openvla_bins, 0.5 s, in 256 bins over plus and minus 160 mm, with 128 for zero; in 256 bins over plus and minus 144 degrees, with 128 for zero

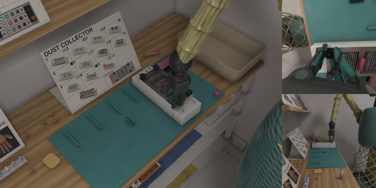R 144 29 1320, 0 65 76, -39 -70 60, 21. Base. Camera 1124, 0 -65 -76

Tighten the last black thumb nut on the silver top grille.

128 128 128 128 141 143 35 128 128 128
